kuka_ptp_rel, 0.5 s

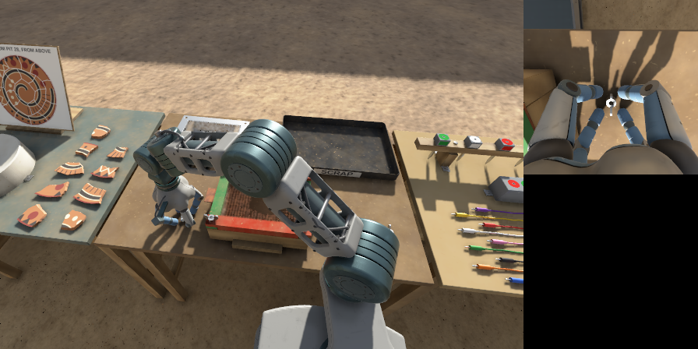R joints -8 -63 44 77 0 59 24, 378 471 19, 0 0 -100, 68 74 0, 42, tips 0 -31 157, 30 0 157, 0 30 157, -30 0 157. Torso joints 523. Base. Head 9 50. Camera 16 175 691, 64 10 -77, 16 -99 0

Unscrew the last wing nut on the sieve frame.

PTP_REL {A1 -0.73, A2 0.92, A3 -12.66, A4 -1.11, A5 -0.07, A6 13.51, A7 -4.16}
GRIP(61.4)
SET_thumb({thumb_x 0.0, thumb_y -4.6, thumb_z -0.1})
SET_index({index_x 4.5, index_y 0.0, index_z 0.0})
SET_middle({middle_x 0.0, middle_y 4.3, middle_z 0.0})
SET_ring({ring_x -4.4, ring_y 0.0, ring_z 0.0})
